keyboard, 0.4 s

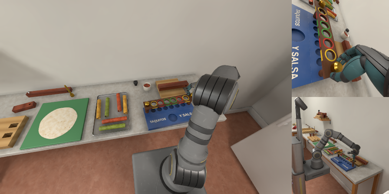R 280 518 455, 1 100 0, -83 1 55, 33, tips 13 17 105, 18 62 106, 4 62 105. Base. Head -10 50. Camera 630, 0 77 64, 100 0 0

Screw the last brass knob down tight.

> d1 q46 x1
